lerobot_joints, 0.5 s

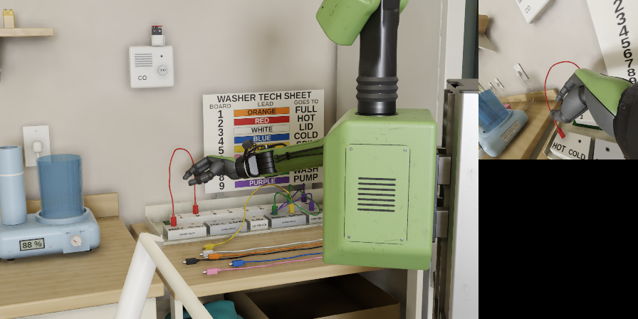R joints -12 81 72 14 146, 555 -594 162, 76 50 -42, 62 -76 20, 12, tips 15 27 124, 15 66 125, 6 43 74, -10 41 66. Torso joints 647. Base. Camera 29 1053 542, 22 -96 -19, -97 -23 -1
{"j1.pos": -12.0, "j2.pos": 81.0, "j3.pos": 72.4, "j4.pos": 14.1, "j5.pos": 146.4, "grip.pos": 13, "thumb_x.pos": 15.4, "thumb_y.pos": 27.4, "thumb_z.pos": 124.1, "index_x.pos": 15.0, "index_y.pos": 66.2, "index_z.pos": 125.4, "middle_x.pos": 5.8, "middle_y.pos": 43.2, "middle_z.pos": 73.7, "ring_x.pos": -10.0, "ring_y.pos": 40.5, "ring_z.pos": 65.9, "t1.pos": 647.0, "forward.pos": 0.0, "left.pos": 0.0, "turn_left.pos": 0.0}

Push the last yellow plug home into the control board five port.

{"j1.pos": -16.9, "j2.pos": 80.9, "j3.pos": 64.1, "j4.pos": 43.7, "j5.pos": 149.5, "grip.pos": 13, "thumb_x.pos": 15.4, "thumb_y.pos": 26.8, "thumb_z.pos": 124.0, "index_x.pos": 14.7, "index_y.pos": 66.3, "index_z.pos": 125.1, "middle_x.pos": 5.7, "middle_y.pos": 43.5, "middle_z.pos": 73.9, "ring_x.pos": -10.0, "ring_y.pos": 40.8, "ring_z.pos": 65.6, "t1.pos": 647.1, "forward.pos": 0.0, "left.pos": 0.0, "turn_left.pos": 0.0}
